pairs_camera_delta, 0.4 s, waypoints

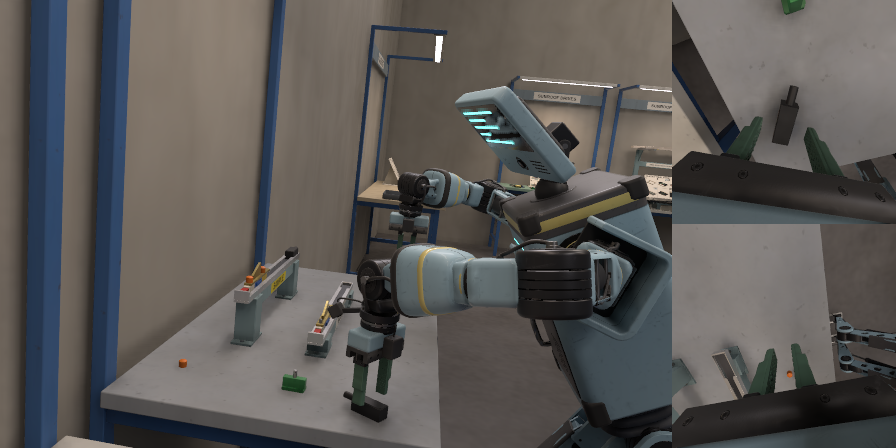R 203 92 1757, -10 98 17, 98 13 -14, 21. L 62 299 1062, -10 98 16, 64 -6 77, 59. Base. Camera 501, 10 -98 -16

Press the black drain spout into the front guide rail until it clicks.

R: position x=-1 y=+0 z=+0 rotation rx=+0.0 ry=-0.1 rz=-0.2 | L: position x=-2 y=+16 z=+3 | base forward=+0 left=+0 turn_left=+0.0
